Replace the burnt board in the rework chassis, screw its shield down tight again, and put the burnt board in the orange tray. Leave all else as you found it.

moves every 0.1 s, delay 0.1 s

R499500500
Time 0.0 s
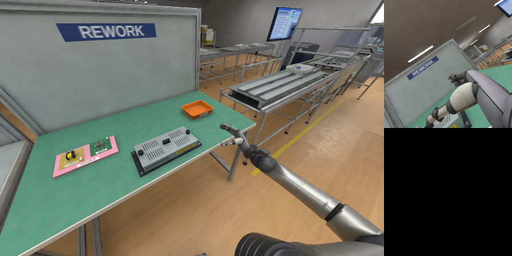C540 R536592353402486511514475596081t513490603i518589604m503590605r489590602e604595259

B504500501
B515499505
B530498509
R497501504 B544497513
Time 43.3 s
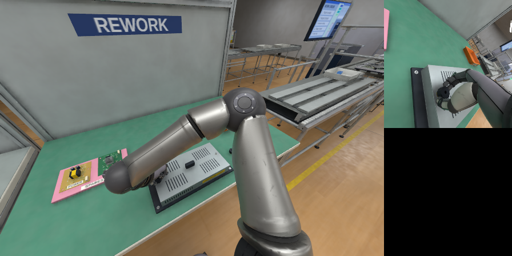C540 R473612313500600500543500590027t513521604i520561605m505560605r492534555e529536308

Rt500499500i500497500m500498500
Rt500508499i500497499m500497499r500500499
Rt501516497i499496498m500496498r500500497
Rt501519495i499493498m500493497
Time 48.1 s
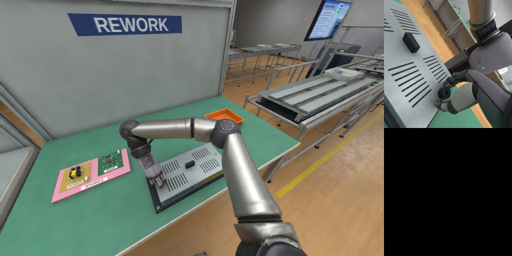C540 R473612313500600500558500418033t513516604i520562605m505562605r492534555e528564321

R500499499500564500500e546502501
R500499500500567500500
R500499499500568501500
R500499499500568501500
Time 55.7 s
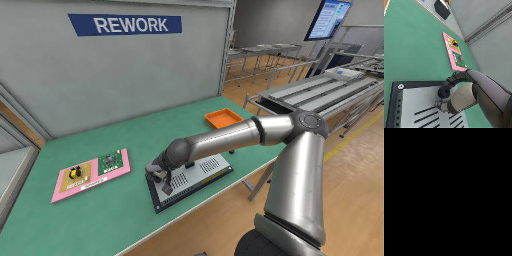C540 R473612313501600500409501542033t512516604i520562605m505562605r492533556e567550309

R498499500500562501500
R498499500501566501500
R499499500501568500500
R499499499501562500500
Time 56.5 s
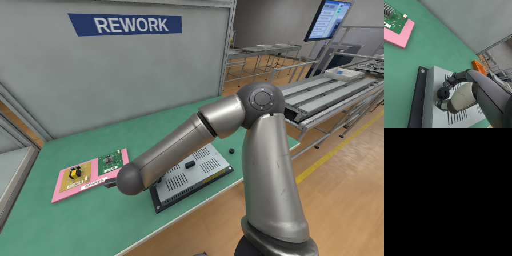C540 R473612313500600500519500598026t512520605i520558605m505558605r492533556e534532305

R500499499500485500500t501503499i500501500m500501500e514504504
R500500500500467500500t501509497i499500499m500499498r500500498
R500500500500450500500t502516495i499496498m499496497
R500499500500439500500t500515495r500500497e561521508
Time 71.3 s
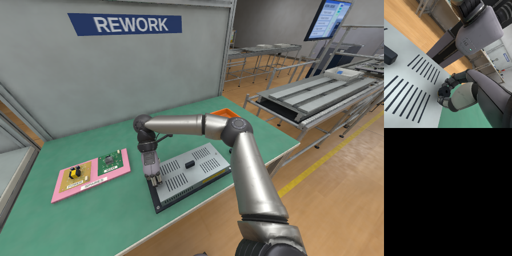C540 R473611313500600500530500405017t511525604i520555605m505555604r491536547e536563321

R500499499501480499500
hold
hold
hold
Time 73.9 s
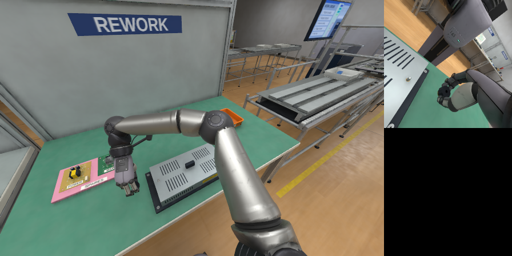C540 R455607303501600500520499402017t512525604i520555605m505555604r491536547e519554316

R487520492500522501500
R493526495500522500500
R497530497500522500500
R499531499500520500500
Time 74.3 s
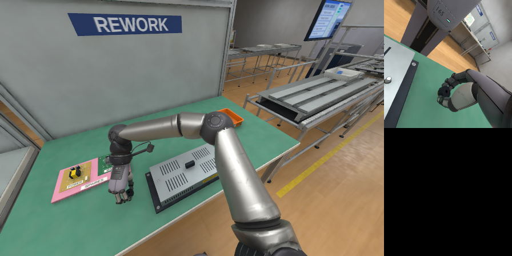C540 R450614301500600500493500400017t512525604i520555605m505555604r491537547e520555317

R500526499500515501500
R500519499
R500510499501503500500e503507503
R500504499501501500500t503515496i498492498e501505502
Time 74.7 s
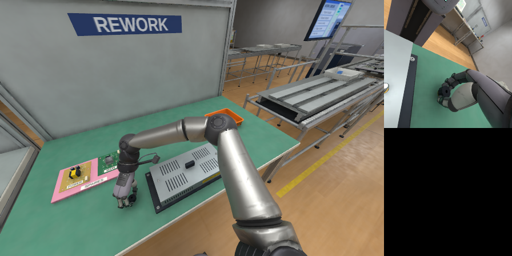C540 R450623301500600499476499403017t512525604i520555605m505555604r491537547e523558318

Rt501507498i499496499m500497499
R499499499500501500500t499500500i500501500m500501500
Rt499499500i500502500m500502500
Rt499498500i500503500m500503500
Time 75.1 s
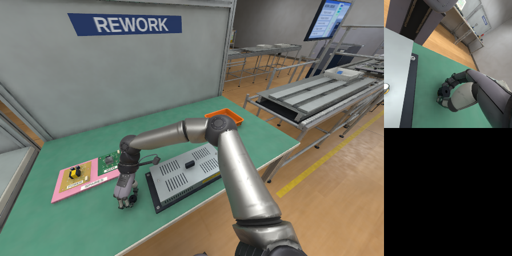C540 R450624301500600500475500403020t512523604i520556605m505556605r491537547e523559319

Rt500496500i500503500m500504500
Rt500494500i500505500m500505500r500499503
Ri500503500r500499504
Rr500499504
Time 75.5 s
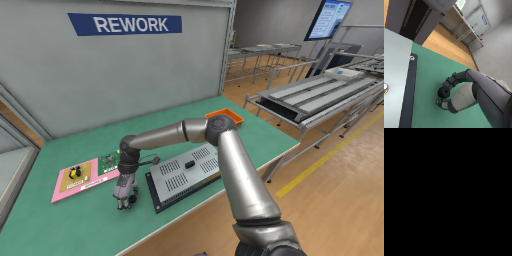C540 R450624301500600500475500403029t512519604i520561605m505561605r491536548e523559319

R500493499r500499504
R500483499i500501500r501499504
R500468500496510500500
R500456501491525499500r500499502
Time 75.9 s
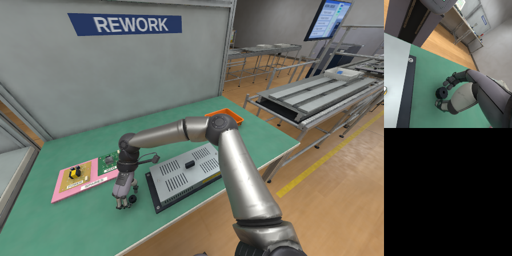C540 R450621301500600500474500403032t512517604i520562605m505562605r492534554e524558318

R505455504485539498500
R511460507482546498500t501501500i500499500
R524470514480550498500t501502500
R538478522480551498500t501507499i499497500m500498500r500500499
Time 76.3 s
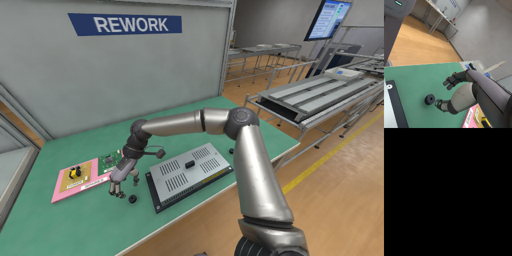C540 R452606302498598483434486426032t512517604i520562605m505562605r491534555e535552318

R551487528480551498500t500502500i500497500m500497500r500500501
R557493531480551498500t500505499i499498500m500498500r501500500
R559497531480551497500t500498501i500500501m500500501r500500501
R559499531480551497500t500502500i500499500m500499500e577525458
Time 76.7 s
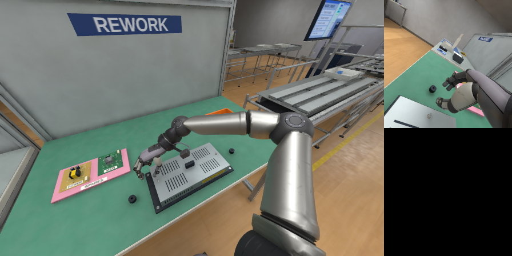C540 R470601312483592465404476485025t513522604i520559605m505560605r492534555e564553312

R556499528480549498500t500498501i500499500m500500501e569539456
R553499526481547498500m500499500e559563458
R550499524482545498500e544588462
R549500526482546497500e528592463
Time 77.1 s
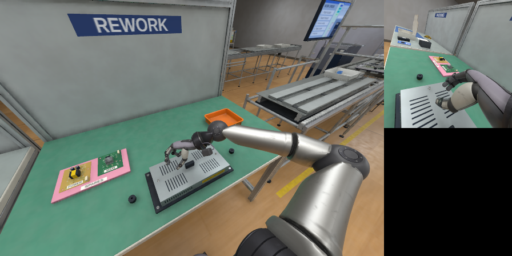C540 R489600322461583459413482547026t513520605i520559605m505560605r491534555e589566297

R547501527483544497500e518570464
R540501523487536496500e510540472
R528500515491524497500e505521482
R515500508496513497500
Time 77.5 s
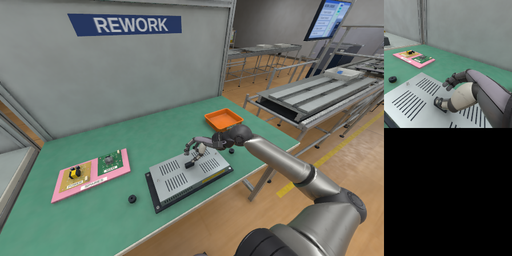C540 R503600330444576467446497584026t513520605i520559605m505559605r491534556e598592284

hold
hold
hold
hold
hold
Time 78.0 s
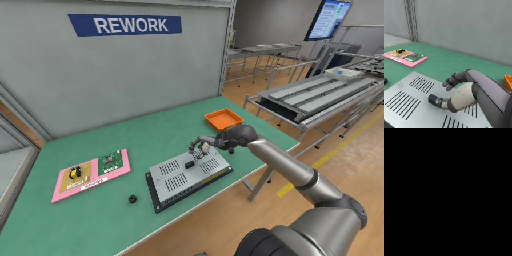C540 R506601332443577469452500588026t513520605i520559605m505559605r491534556e598595282

R499499500
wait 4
R498500500
hold
hold
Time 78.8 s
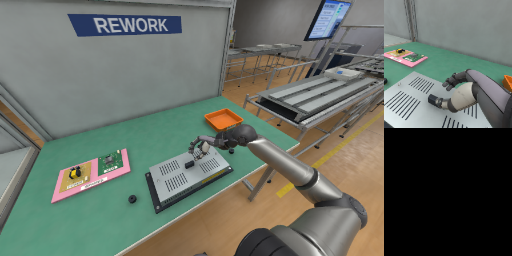C540 R506601332444577469452500588026t513520605i520559605m505559605r491534556e598594283

hold
R494505496
R489512494
R488519493
R490523495
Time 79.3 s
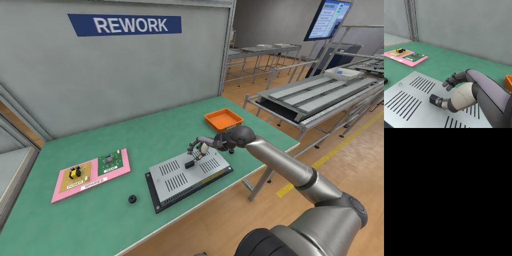C540 R504602331444577469452500588026t513520605i520559605m505559605r491534556e598594283

R494522497
R497520498
R498512499
hold
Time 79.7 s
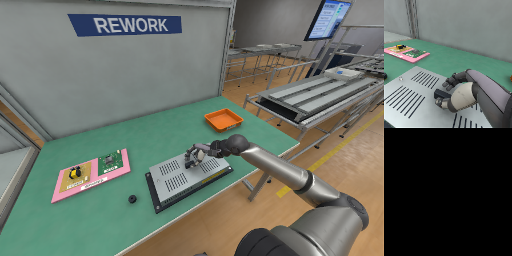C540 R502610330444577469452500588026t513520605i520559605m505559605r491534556e598595282

R499501500
Rt500505500i500496500m500496500
Ri500495500m500490500
Rt500505500m500495500
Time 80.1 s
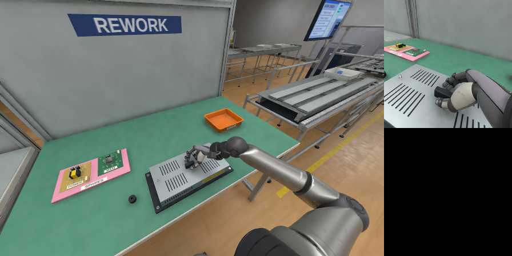C540 R502612330444577469452500588025t513521605i520558605m505559605r491534556e598595281

Rt500505500i500495500m500495500
Rt500505500i500495500m500497500
Rt500502499i500499500m500499500
Rt500506498i500499499m500498499r500500499
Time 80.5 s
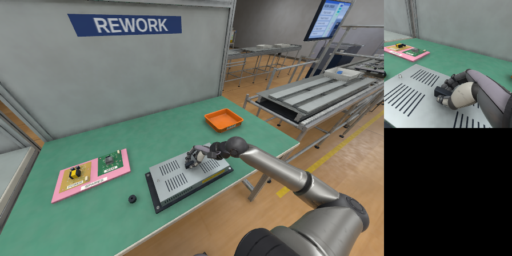C540 R502612330444577469452500588013t513526605i520552605m505551605r491534556e598595281

Rt501510496i499498498m500496497r500500497
Rt501511496i499496498m500495497
R499497499500501500500t501512497i499496499m500494498
R499493499500502500500t501511497i500496499r500500498
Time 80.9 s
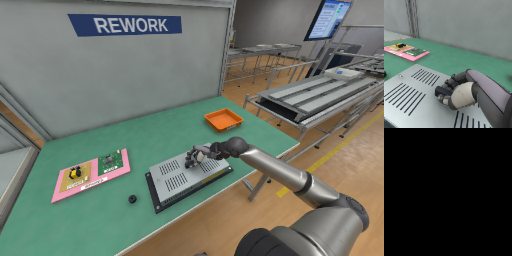C540 R502612330444577469452500588010t513528604i519551604m505550604r491534553e598595281

R499489499r500500498
R499486499i500495499r500500498
R499483500r500500498
R499481500
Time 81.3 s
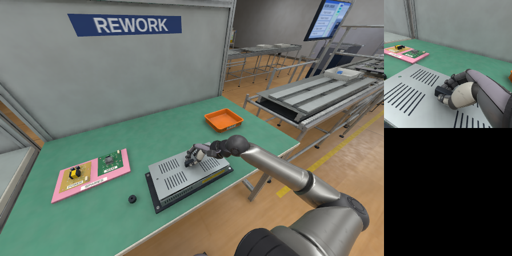C540 R502608329443577470454500589010t513528604i520551605m505551605r491534551e598595282

R499483499m500493497r500501498
R499486499
hold
Rt504511496r500501498
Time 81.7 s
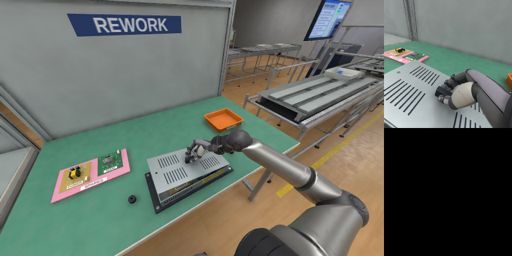C540 R502603330443577470454500589009t511528604i520550605m506550605r491535549e598593283

hold
hold
hold
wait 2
R497497498502500498500
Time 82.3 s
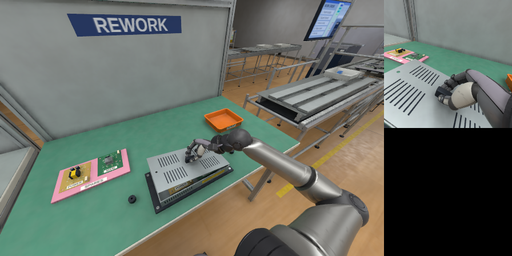C540 R502603330443577470454500589010t511528604i520550605m506550605r491535547e598593283

R496495497504500495500
R495494496505500493500t505511496r500501500
R495494496506500492500
R497495497506500492500
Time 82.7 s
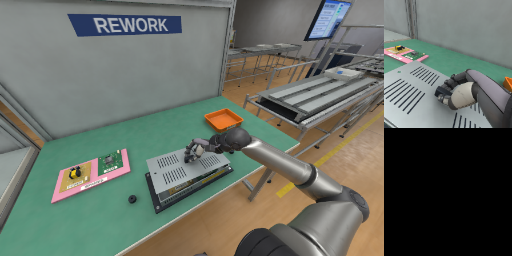C540 R501602329448581474454499589010t513528604i520551605m506550605r491536547e598590285

R497495498505500492500
R497496498504500494500
R498497499
hold
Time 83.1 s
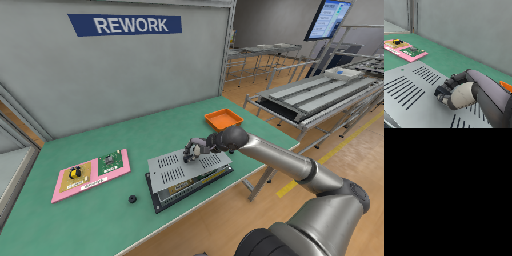C540 R501601329455587479454498589010t514528604i520551605m506549605r491536547e597586287

Rt501511497i499494498m499495498
hold
hold
hold
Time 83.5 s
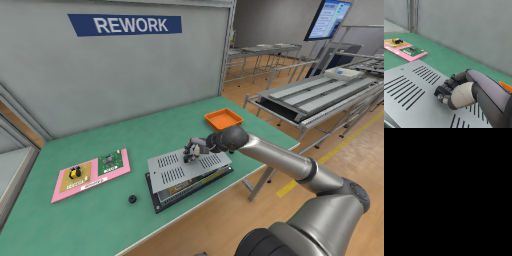C540 R501601329455587479454497589010t514528604i520551605m505549605r491536547e597586287

R495499508
R489500519501499501500
R481500535501497502500
R475501546502496502500
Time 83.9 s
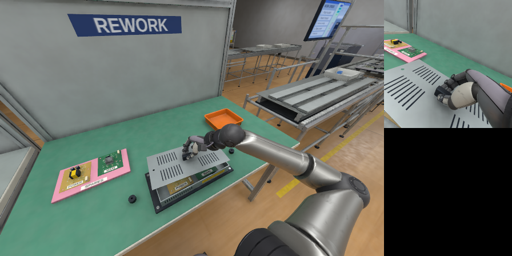C540 R498601333455587479453497588010t514528604i520551605m505549605r491536547e596583289

R471501555503496502500
R469501559503496502500
R469501560503496503500
R469501559503496503500
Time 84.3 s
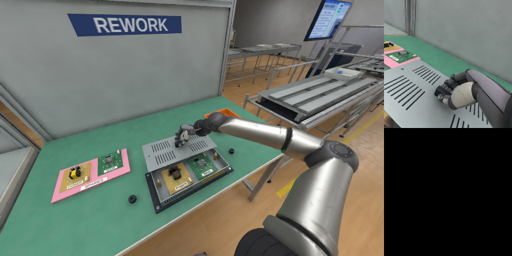C540 R489602352454586478448494585010t514528604i520551605m505549605r491536547e587565300

R472509552503496503500
R477518541503497502500
R486529525
R493536512
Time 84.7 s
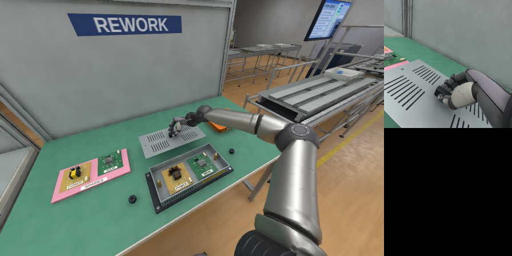C540 R479606369453585478444490582010t514528604i520551605m505549605r491536547e571560311

R498539503
R500536500
R500527499
R500517499t500511497
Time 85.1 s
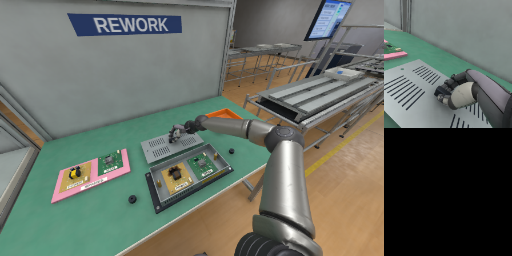C540 R478620371452585479444490582010t514528604i520551605m505549605r491536547e567565314

R500508498
Rt500508497i499496498m500497498
Rt500503499i500499499m500499499
Rt500499500i500501500m500501500
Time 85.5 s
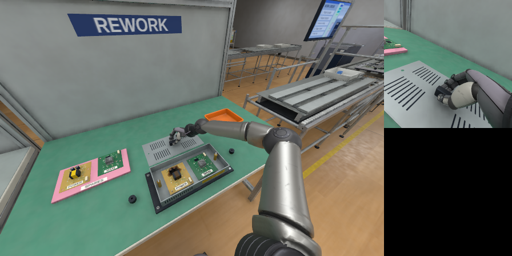C540 R478623371452585479445489582010t513528604i520552605m505550605r491536547e567567315

R499500499t500497500i500502500m500502500
Rt500496500i500503500m500503500
Rt500495500i500504500m500504500
Rt500495500i500505500m500507500r500499504
Rr500498505
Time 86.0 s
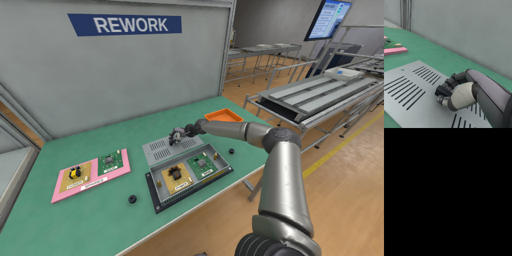C540 R478623371452585479444489582017t513524604i520555605m505553605r491536547e567567315

Rr500498506
Rt499499500r500499505
R500499499
hold
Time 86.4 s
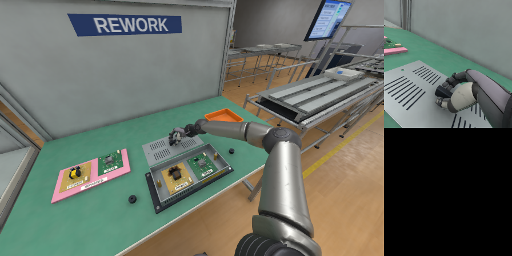C540 R478623371452585479444489582025t513521604i520558605m505559605r491534553e567567315

hold
R500490499r500500501e503499498
R500480499e504496497
R500466498499501500500e505489495
R502457493498502500500e507482492
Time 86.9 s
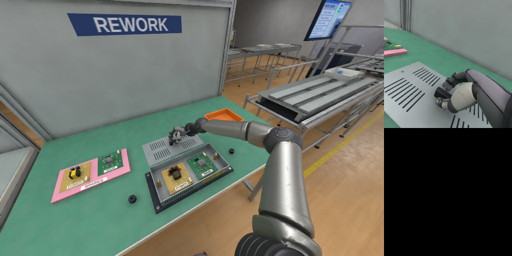C540 R479620371452585479445489583026t512520604i520559605m505559605r491534555e567567314

R507459476497503500500e519481484
R513469457496503499500t500496500i500503500m500503500e531485476
R518482441496503499500
R520491435496502499500
